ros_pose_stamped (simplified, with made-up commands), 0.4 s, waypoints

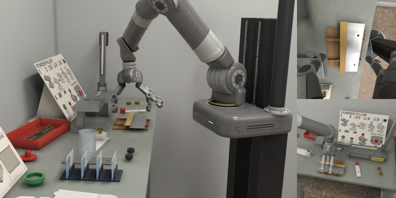R 339 -313 79, -7 3 -100, -92 38 7, 124, tips 0 -76 177, 30 125 157, 0 71 178, -30 125 157. Base. Camera 819 1273 493, -32 -92 -22, -94 33 2
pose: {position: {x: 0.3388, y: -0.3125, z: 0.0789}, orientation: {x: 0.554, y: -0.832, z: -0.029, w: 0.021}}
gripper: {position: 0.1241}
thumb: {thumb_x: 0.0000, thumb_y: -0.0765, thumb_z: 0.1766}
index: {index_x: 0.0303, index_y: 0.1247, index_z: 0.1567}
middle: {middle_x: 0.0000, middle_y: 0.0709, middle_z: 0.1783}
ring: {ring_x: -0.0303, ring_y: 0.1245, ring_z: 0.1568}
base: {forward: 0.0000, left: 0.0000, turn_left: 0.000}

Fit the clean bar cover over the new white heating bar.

pose: {position: {x: 0.3471, y: -0.3164, z: 0.0707}, orientation: {x: 0.554, y: -0.832, z: -0.025, w: 0.018}}
gripper: {position: 0.0976}
thumb: {thumb_x: 0.0000, thumb_y: -0.0655, thumb_z: 0.1757}
index: {index_x: 0.0303, index_y: 0.1246, index_z: 0.1571}
middle: {middle_x: 0.0000, middle_y: 0.0533, middle_z: 0.1783}
ring: {ring_x: -0.0303, ring_y: 0.1241, ring_z: 0.1571}
base: {forward: -0.0001, left: 0.0000, turn_left: 0.000}
